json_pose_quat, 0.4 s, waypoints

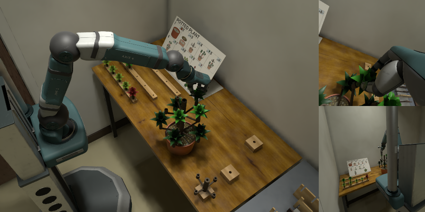R 619 -169 1085, 2 2 -100, 94 -35 1, 12, tips 16 27 124, 15 63 125, 7 45 62. Base. Camera 104 -806 1976, 29 56 -77, 88 -47 0
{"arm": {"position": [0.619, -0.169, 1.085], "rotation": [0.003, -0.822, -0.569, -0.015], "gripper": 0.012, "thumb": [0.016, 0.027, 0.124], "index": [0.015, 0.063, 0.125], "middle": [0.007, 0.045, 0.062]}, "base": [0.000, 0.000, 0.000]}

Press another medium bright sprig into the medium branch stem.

{"arm": {"position": [0.619, -0.169, 1.073], "rotation": [0.002, -0.821, -0.571, -0.014], "gripper": 0.000, "thumb": [0.018, 0.053, 0.115], "index": [0.020, 0.039, 0.115], "middle": [0.006, 0.045, 0.063]}}
